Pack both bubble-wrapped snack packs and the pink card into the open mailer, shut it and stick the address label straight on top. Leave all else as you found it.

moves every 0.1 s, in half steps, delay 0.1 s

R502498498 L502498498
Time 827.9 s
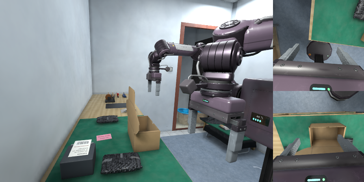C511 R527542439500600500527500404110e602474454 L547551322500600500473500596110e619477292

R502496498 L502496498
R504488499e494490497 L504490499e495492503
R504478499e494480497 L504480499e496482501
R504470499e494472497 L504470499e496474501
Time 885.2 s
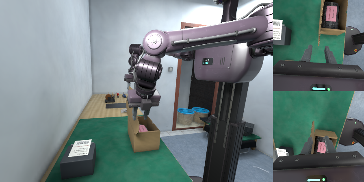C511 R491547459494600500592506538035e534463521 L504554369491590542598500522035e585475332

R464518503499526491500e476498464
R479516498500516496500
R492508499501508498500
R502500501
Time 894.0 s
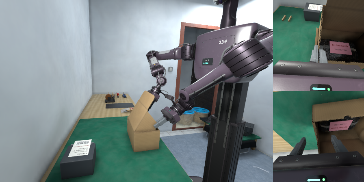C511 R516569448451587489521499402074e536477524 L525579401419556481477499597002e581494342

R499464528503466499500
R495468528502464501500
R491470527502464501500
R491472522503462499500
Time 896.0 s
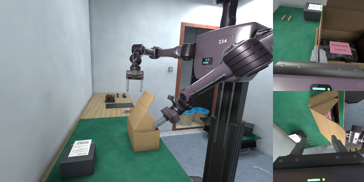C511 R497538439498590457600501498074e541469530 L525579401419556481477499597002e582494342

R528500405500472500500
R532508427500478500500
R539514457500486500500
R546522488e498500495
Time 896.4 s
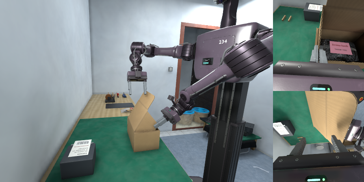C511 R504540417508591459598500520074e529467514 L525579401419556482478499597002e582494342

R545532505e506506511
R539540509
R532550506
R520556504
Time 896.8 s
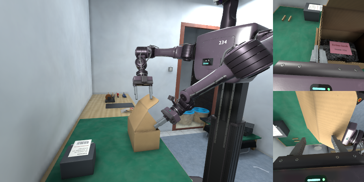C511 R513547418509591459598500521074e530469516 L525579401419555481477500597002e582495342

R506558500
R493558497
R484554496500500500500
R483548495501500498500
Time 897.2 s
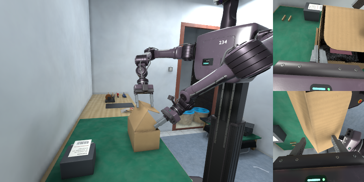C511 R513559418510591459598499521074e529473515 L525579401419556481477500597002e582495342

R488534497
R494516500
hold
hold
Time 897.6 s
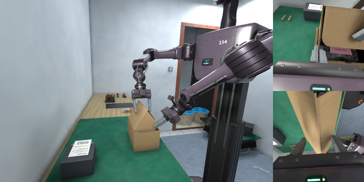C511 R511565417511590459598498521074e527475512 L525579401419556482478500597002e582495342

R500500500501500503482 L503500499501500498528
hold
L503500499
hold
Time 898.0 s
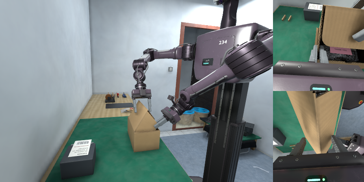C511 R511565417511591459598498522071e527475512 L525579401419556482478500597013e582495341

R500500500
hold
hold
hold
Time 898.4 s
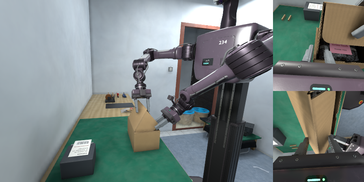C511 R511565417511591459598498521057e527475512 L525579401420556482478499597030e582495341

L504496500
L513492501
L524484503
L540472508
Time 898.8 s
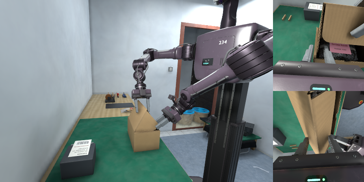C511 R511565417511591459598498521057e527475512 L527578401420557482478500597030e583495341

R502502501 L556462510501502498500
R506508500498500510500 L570454509500510489500e541524456
R514514503495500522497 L572450499499518482500e563528439
R518518503495500528509 L558452474498522480500e580518425
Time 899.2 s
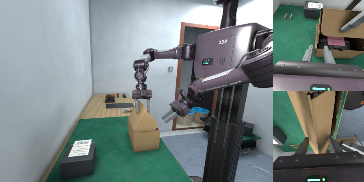C511 R511566417506591458598504521057e528475512 L540569404422561486483500599030e589500333

R520522504494500530500 L539458451496524479500e585502422
R520526504494500532500 L517464438496526479500e575476431
R522528505494500532500 L498468435495526481500e556450443
R518528503494500532500 L487466443494524483500e535444456
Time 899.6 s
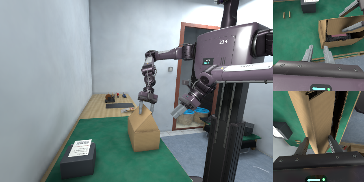C511 R515570418484587453594528520057e532478519 L546560393432573498503505600030e607500317

R514526503494500530500 L480466453493522484500
R512522503495500522500 L485474468496518488500
R509516504497500514500 L492484484497512492500
hold
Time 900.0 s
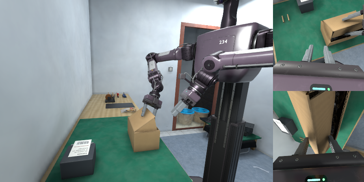C511 R517575419468581450587546519057e535482522 L543554384439579505518507598030e614490310

L501498498
R504502502
hold
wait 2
L501498503
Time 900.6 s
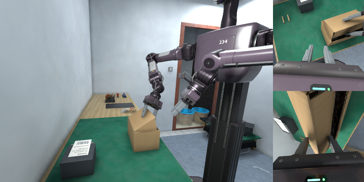C511 R518576419466579449585549518057e535483522 L543553383441580506520508598030e614489310

hold
hold
R504504502501500498506
R510506502504500484500
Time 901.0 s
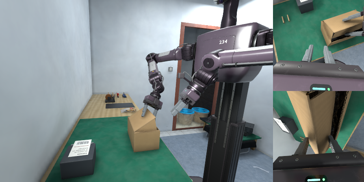C511 R518576419466579449585549518057e535483522 L542553383441580506520508598030e613489310

R514510503508500471500
R514510503508500464500
R510510502509500463500
R510514502509500463500e476490469
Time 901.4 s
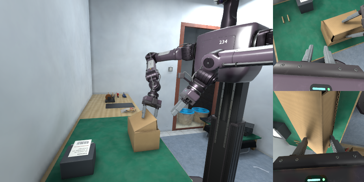C511 R520577419483587453593529520064e533482520 L542553383441580506520508598030e613489310

R510514502509500463500
R507514503511500463500
R506514502510500465500
R504510502506500470500
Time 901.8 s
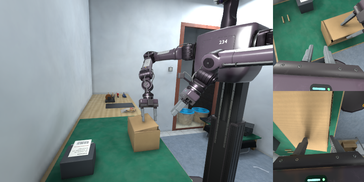C511 R521580420508591459598501521063e529480514 L542553383441580506520508598030e613489310

R502508501505500476500
R502506501505500483500
R502504501503500488500
hold
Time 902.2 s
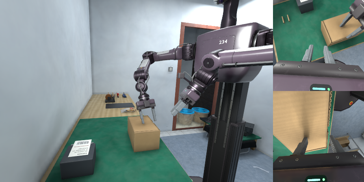C511 R521581420523590462596484521063e526481508 L542553383441580506520508598030e613489310

hold
R504490502500500500472
R503476499
R496454490498500506500
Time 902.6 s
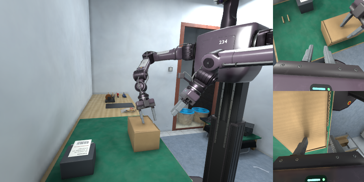C511 R521580420524589462596483521063e526481508 L542553383441580506520508598030e613489310

R487438478495498511500
R471446456492492519500
R454460434490490524500e480484459
R447478422489488526500e479492450
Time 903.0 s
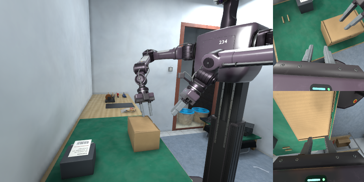C511 R516569413516590459597494525035e526478509 L543553384441580506520508598030e613489310

R447490422487488527500e481500451
R450496426487486527500
R452494431488486525500
R466496450490490520500
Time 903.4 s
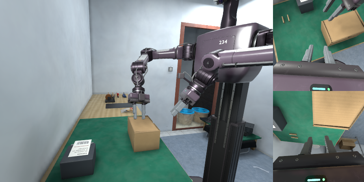C511 R504567395503587451592516535035e522477498 L542553383441580506520508598030e613489310

R483498472495494513500
R494498489
hold
hold
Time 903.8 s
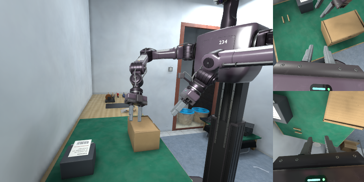C511 R500566389498586449589524538035e520478493 L542553383441580506520508598030e613489310

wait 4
R503500503
hold
R502498501
hold
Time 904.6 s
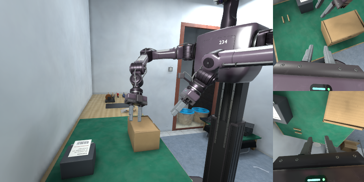C511 R500567390498586448589524537035e520478493 L542553383441580506520508598030e613489310

B501500499
B505499490
B513498474
B521496457
R495504502498500499500 B527495445
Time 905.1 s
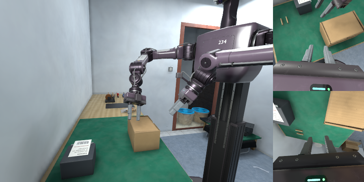C511 R497566394496586449591525534035e520478496 L539553386441580508523508597030e606489310

B529494441
B528494445
R507494504 B523495455
B515497469
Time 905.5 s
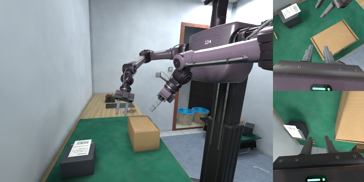C511 R478567415488585449595524518035e520478512 L518554400443580518540507591030e573489314

B506499487
hold
hold
hold
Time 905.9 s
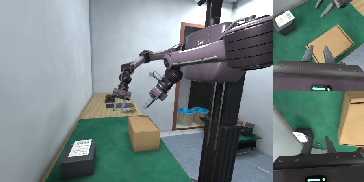C511 R474566424485585450596525512035e521478518 L514553406444580521545508589030e563489316

hold
hold
hold
hold
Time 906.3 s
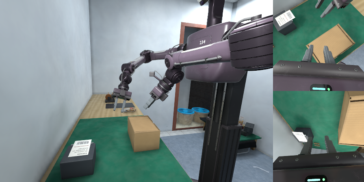C511 R474567423485585450596525513035e521478517 L513553405444580521545508589030e563489316

hold
hold
R500500498499496506517
R497502496499492512500
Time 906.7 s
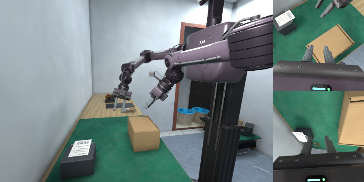C511 R474566423485585450596525513035e521478517 L514553406444580521545508589030e563489316

R493504491498486520500
R488504486497482526500
R486506484496480530500
R486506484496480532500
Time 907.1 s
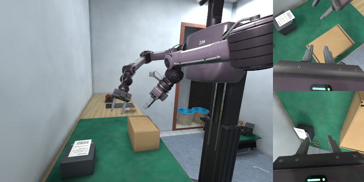C511 R472568421478582447590538522052e522479518 L514553406444580521545508589030e563489316

R486506484498480532500
R484506482498480532500
R484506482498482532500
R484508482498482532500e494514485
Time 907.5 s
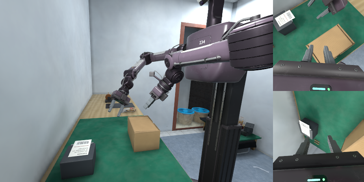C511 R468569417468574441573559534052e522482518 L514553406444580521545508589030e563489316

R482508480498482532500e494512485
R483508478498482534500e494516483
R483508478500484534500
R481510477500486534500
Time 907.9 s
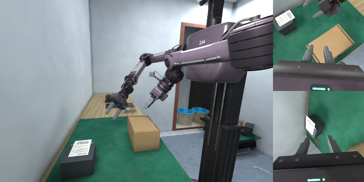C511 R464572413460564435551575542052e521485515 L514553405444580521545508589030e563489316

R479512475500486534500
R477514473500486534500
R476518469502486534500
R474522467502488534500
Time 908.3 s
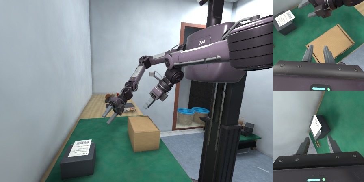C511 R458575407452552430525585547052e519491509 L514553405444580521545508589030e563489316

R472526464502490534500
R472532464502492534500
R477528471501496526500
R486520480500498518500
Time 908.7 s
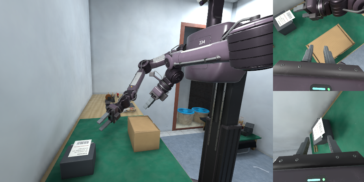C511 R452581399446540426497587549052e519501497 L514553405444580521545508589030e563489316

R495508491
R500502498
hold
hold
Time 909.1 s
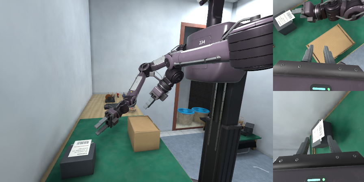C511 R449584396443535426490587549052e520506492 L514553405444580521545508589030e563489316

hold
hold
R502498502
hold
R502498502
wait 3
R497502492
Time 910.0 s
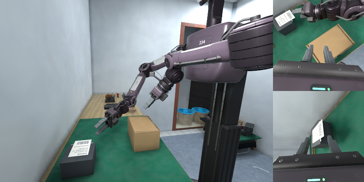C511 R449584396443536426490587549052e520506492 L514553405444580521545508589030e563489316

R490506483
R483508476
R478510469
R480512469
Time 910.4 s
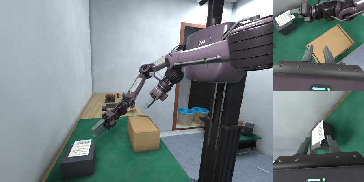C511 R446586392443535426490587549052e521508487 L514553405444580521545508589030e563489316

R483510474
R488506482
R493502489
R498500496
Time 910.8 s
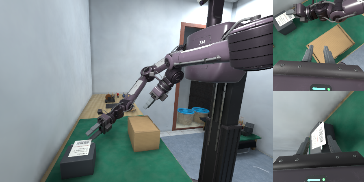C511 R442589386444536426490587549052e523513477 L514553405444580521545508589030e563489316

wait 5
R502496502
hold
hold
hold
R504498502500500502460
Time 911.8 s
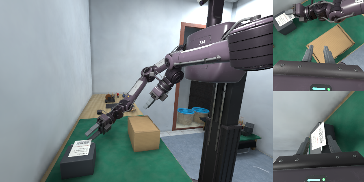C511 R441589386443536426490587549052e524513476 L514553405444580521545508589030e563489316

R504498502500500502460
R504496500500500500460
R502496500500500500460
R502496500500500500464
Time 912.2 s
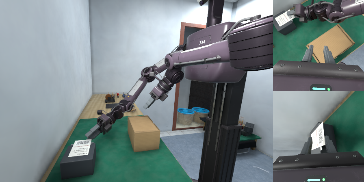C511 R441589386443535426490586549036e524513476 L514553405444580521545508589030e563489316

R504498500
hold
hold
hold
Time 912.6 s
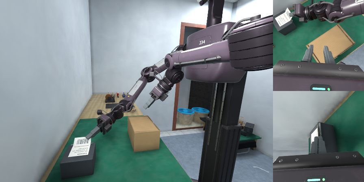C511 R441589386443536426490586549000e524513476 L514553405444580521545508589030e563489316

hold
hold
hold
R504494502
R504490502
